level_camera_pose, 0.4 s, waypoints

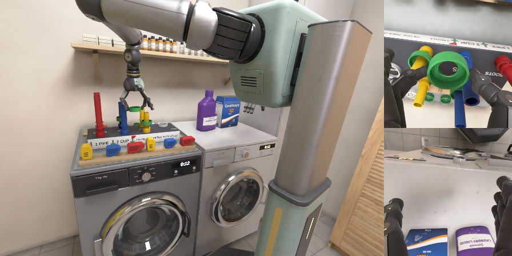R 400 198 1079, 1 100 0, -80 1 -59, 126, tips 0 -75 145, 23 74 147, 0 74 147, -23 74 147. L -268 189 881, -2 99 14, -88 5 -48, 52, tips 0 36 145, 23 -79 145, 0 -34 146, -23 -78 145. Base. Camera 409, 2 30 95, 100 -6 0
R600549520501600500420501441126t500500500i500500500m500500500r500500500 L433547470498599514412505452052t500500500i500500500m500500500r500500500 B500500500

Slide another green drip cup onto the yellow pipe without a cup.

R600550520501600500420501441126 L436546494496598517412504454037t500487498m500520495
